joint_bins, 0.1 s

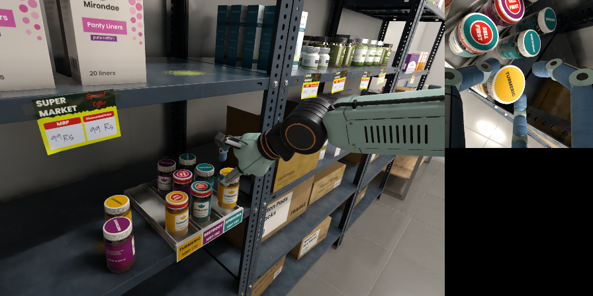R joints -12 -18 111 -20 26 82, 521 64 1003, 74 3 -67, 37 -85 37, 47, tips 0 -34 147, 23 14 145, -29 19 146. Torso joints 19. Base. Camera 104 416 1295, 72 -57 -40, -59 -80 8

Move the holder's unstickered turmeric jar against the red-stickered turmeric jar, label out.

119 124 131 118 131 139 59 128 128 128 128 128 128 128 128 128 128 128 128 128
